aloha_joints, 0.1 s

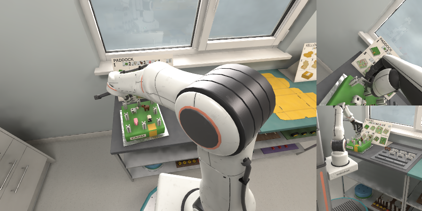R joints -48 15 108 -60 35 54, 539 418 159, 13 -10 -99, 92 38 8, 0, tips 21 57 176, 34 76 178, 9 77 178, -15 61 79, -31 60 72. Torso joints 501. Base. Camera 18 169 743, 64 9 -76, 14 -99 0
[-0.844, 0.270, 1.880, -1.048, 0.614, 0.936, 0.00, 0.021, 0.057, 0.176, 0.034, 0.076, 0.178, 0.009, 0.077, 0.178, -0.015, 0.061, 0.079, -0.031, 0.060, 0.072, 0.501, 0.000, 0.000, 0.000]

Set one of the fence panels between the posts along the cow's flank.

[-0.811, 0.266, 1.913, -1.009, 0.523, 0.973, 0.00, 0.022, 0.066, 0.173, 0.033, 0.071, 0.176, 0.009, 0.072, 0.176, -0.014, 0.061, 0.079, -0.030, 0.059, 0.073, 0.501, 0.000, 0.000, 0.000]
